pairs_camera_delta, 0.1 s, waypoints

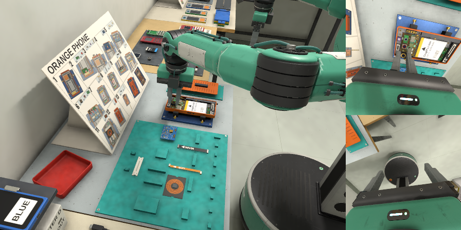R 328 -303 1087, -5 76 64, 34 -59 73, 110. L 3 -51 909, -6 76 65, 98 16 -10, 15. Base. Camera 1406, 6 -76 -64

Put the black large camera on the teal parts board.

R: position x=+0 y=+0 z=+0 rotation rx=+0.0 ry=+0.0 rz=+0.1 | L: position x=-11 y=+8 z=-12 rotation rx=-0.3 ry=+0.1 rz=-0.5 grip=-15 | base forward=+0 left=+0 turn_left=+0.0
